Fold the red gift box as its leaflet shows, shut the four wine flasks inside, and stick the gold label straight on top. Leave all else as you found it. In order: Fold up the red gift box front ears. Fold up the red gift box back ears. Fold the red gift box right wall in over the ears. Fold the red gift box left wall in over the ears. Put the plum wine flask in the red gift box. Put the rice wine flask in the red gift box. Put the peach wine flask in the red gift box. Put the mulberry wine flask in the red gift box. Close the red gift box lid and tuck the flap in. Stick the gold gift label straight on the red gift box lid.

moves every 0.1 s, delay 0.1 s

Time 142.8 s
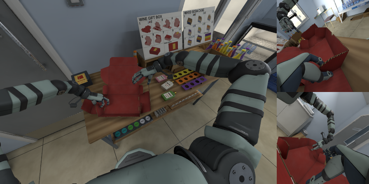C552 R504604346464593490411463476081t513490603i517588604m503590605r490590602e589552305 L439634322505598482404500474018t519475606i518465597m503423605r493476565e396550268

R500501500500501497500t500510502i500489501m500490500r500490500 L499497502t500501500m500499500
R499501501501502495500t500511501i500490500m500489500r500490500 L499497503r500499501
R499501501502503493500t500511500i500489500m500489500r500489500 L499497503t500501500i500499500m500498500
R499501502502504492500t500511500i500489500m500489500r500489500 L499497502t499501500i502496502m500497500r499497506
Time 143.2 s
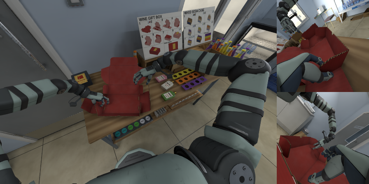C552 R504605346469595492408467477063t513501605i517574605m503578605r490578602e587551306 L438634324505598482404500474021t519477606i518464597m503423605r493476566e396550268

R499502503502504491500t500510500i500490500m500489500r500489500 L499496503502501500500t496506499i503482507m500495500r498487520
R499503503502505490500t500510500i500495500m500493500r500495500 L498495504505503501500t495508499i502480507m500497500r497474530
R499503503502505490500t500503500i500496500m500495500r500495500 L497493506510506501500i501482505m500499500r498477524
R499503503502504490500t500503500m500496500r500496500 L497490508514509502500t497503499i498489502m500501500r499478515
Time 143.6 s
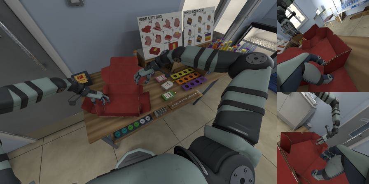C552 R504606348481598496403481483040t513513605i517564605m503566605r490567602e584546306 L438632326504599486403500476037t515483605i521447604m503419605r490459591e397549269

R499503503502504490500t500500499i500499500m500499500 L497488510516510502500i497494501m500502500r500485507
R499503503502505490500t501513498i500493499m500496499 L497488510517510503500m500503500r500489504
R499503503502505490500t500501500i501500500m500499500 L497489510516509502500i499498501m500503500r500493502
R499503503503505490500t500504500i500498500m500498500 L497489512515509502500m500503500
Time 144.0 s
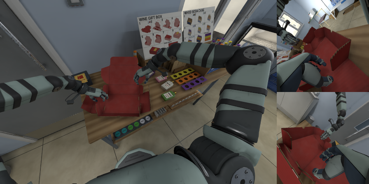C552 R504608350494600498401493488034t513516604i517561605m503563605r490563602e579541306 L437628330501600506401501489042t513484604i518439605m503420605r490441601e397545266

R498503504503504490500t499496500i500503500m500501500 L498492515512507502500i500499500m500503500
R498503504502504489500t500498500i500502500 L500495519509505502500m500503500
R499503503502504490500 L501497523505503501500m500503500
R499504503502505491500 L501498525503501500500m500503500
